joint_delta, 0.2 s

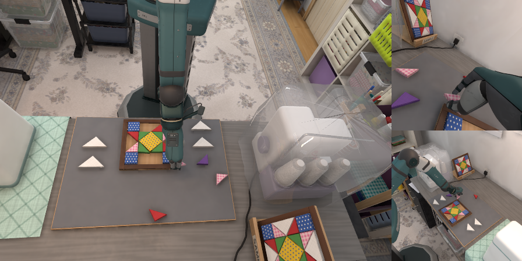R joints -22 51 104 -14 16, 601 246 73, -2 17 -99, 99 16 1, 8, tips 16 30 125, 16 61 126, 6 44 70. Torso joints 641. Base. Camera 936 280 782, -56 -1 -83, -23 96 14

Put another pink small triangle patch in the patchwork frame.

R529459610437501492t500505499i501495499m500500500 B500500500
